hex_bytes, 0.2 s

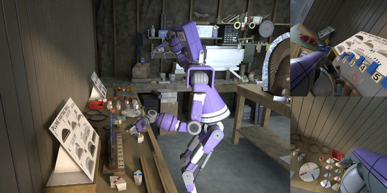R 125 202 1958, -1 100 0, -100 -1 10, 96, tips 15 -12 123, 21 106 124, 4 106 125, -13 107 122. L -123 583 1220, -92 35 -15, -12 9 99, 5, tips 18 -32 107, 18 -59 108, 7 -45 63, -10 -43 55. Base. Camera 737, 0 28 96, 100 -1 0

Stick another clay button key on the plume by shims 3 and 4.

80080080080080080000080080080080080080080080080080080080085F72392087C8246FAFFF800800800800800800800800800800800800800800800
